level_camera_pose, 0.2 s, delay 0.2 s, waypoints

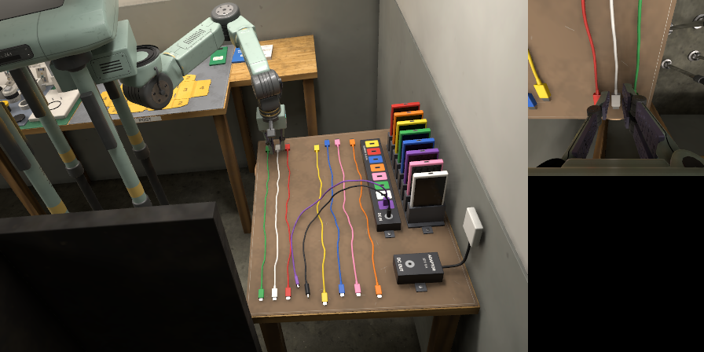R -87 872 1127, 0 99 15, -100 0 4, 21. Base. Camera 1665, -10 66 75, 99 15 0
R478718532500599515400500504021 B500500500

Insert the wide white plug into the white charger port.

R478721532501599515400500504021 B500501500
